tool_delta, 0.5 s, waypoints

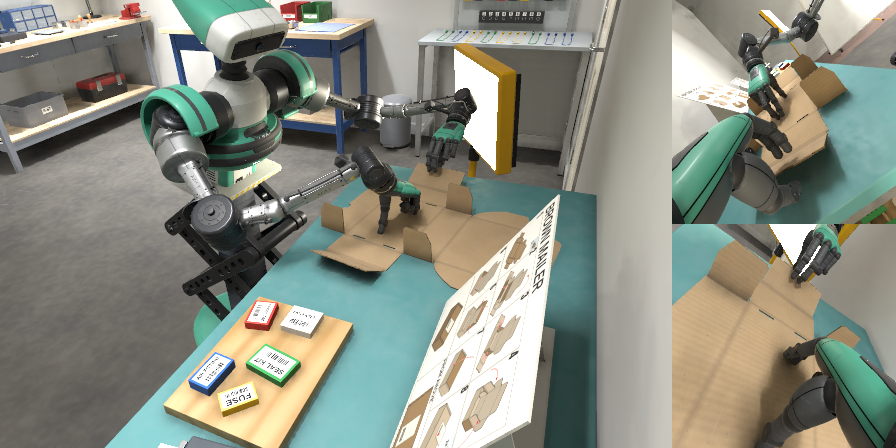R 120 602 986, 5 100 2, 71 -5 70, 96, tips 15 -15 121, 23 106 124, 6 105 125, -10 40 66, -21 39 60. L 254 578 1216, -20 93 -32, 49 38 78, 36, tips 15 -22 124, 23 -72 125, 6 -73 125, -10 -40 66, -21 -39 60. Base. Camera 616, -3 53 85, 100 5 0

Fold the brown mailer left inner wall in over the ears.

R499498516503501500500t500499500i500500500m499504501r500501500l500500500 L497481505500500500490t500496500i500506500m500506500r500501500l500501499 B500500500
